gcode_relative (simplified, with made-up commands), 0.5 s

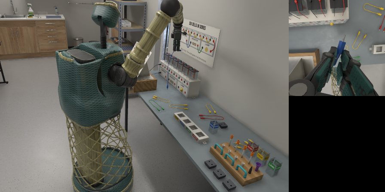R 680 -143 459, 4 -3 -100, -66 -75 0, 12. Base. Camera -785 -1295 957, 62 63 -46, 73 -68 5

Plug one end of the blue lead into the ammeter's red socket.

G91 G1 X36.5 Y22.7 Z0.8 A-0.1 B-0.4 C39.9 S0.0
